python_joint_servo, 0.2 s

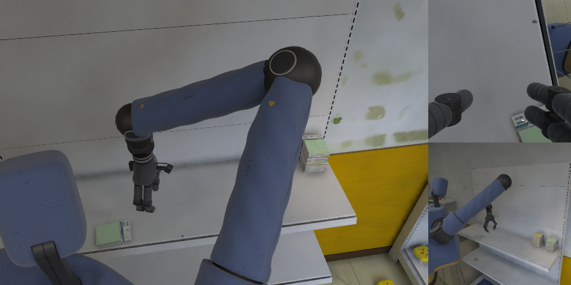R joints 125 5 -109 120 -60 22 15, 534 144 115, 1 -1 -100, -98 -18 -1, 63, tips 0 -43 176, 15 42 178, -15 42 178. Torso joints 878. Base. Camera -138 -337 1082, 69 27 -67, 35 -94 -1
arm.servo_j([2.176, 0.083, -1.910, 2.090, -1.040, 0.377, 0.258])
arm.gripper.move(0.063)
arm.move_thumb(0.000, -0.043, 0.176)
arm.move_index(0.015, 0.042, 0.178)
arm.move_middle(-0.015, 0.042, 0.178)
torso.move(0.878)
base.move(0.000, 0.000, 0.000)

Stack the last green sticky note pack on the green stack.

arm.servo_j([2.167, 0.006, -1.871, 2.108, -1.017, 0.355, 0.226])
